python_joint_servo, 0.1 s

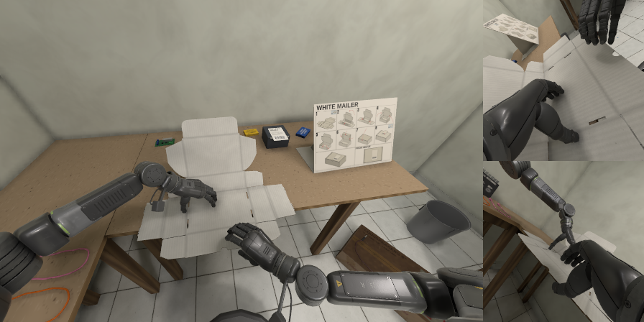R joints 23 55 -76 129 -60 -32 96, 333 -42 806, 52 48 -70, 51 48 71, 50, tips 15 14 125, 21 79 125, 4 80 125, -12 80 122, -27 82 109. L joints 66 35 -73 86 91 -58 -43, 495 71 796, 1 -2 -100, -12 99 -2, 91, tips 15 6 124, 21 -99 125, 4 -101 125, -12 -100 121, -27 -97 106. Torso joints 254. Base. Head -10 38. Camera 112 -15 1350, 73 -13 -67, -17 -99 1
right.servo_j([0.406, 0.952, -1.328, 2.257, -1.053, -0.552, 1.674])
right.gripper.move(0.050)
right.move_thumb(0.015, 0.014, 0.125)
right.move_index(0.021, 0.079, 0.125)
right.move_middle(0.004, 0.080, 0.125)
right.move_ring(-0.012, 0.080, 0.122)
right.move_little(-0.027, 0.082, 0.109)
left.servo_j([1.153, 0.605, -1.274, 1.504, 1.597, -1.012, -0.743])
left.gripper.move(0.091)
left.move_thumb(0.015, 0.006, 0.124)
left.move_index(0.021, -0.099, 0.125)
left.move_middle(0.004, -0.101, 0.125)
left.move_ring(-0.012, -0.100, 0.121)
left.move_little(-0.027, -0.097, 0.106)
torso.move(0.254)
base.move(0.000, 0.000, 0.000)
head.move(-0.170, 0.659)

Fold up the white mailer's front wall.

right.servo_j([0.426, 0.958, -1.297, 2.217, -1.051, -0.506, 1.717])
right.move_ring(-0.012, 0.080, 0.121)
left.servo_j([1.150, 0.603, -1.282, 1.494, 1.588, -1.017, -0.741])
left.gripper.move(0.087)
left.move_thumb(0.015, 0.005, 0.125)
left.move_middle(0.004, -0.095, 0.127)
left.move_little(-0.028, -0.099, 0.105)
head.move(-0.169, 0.659)
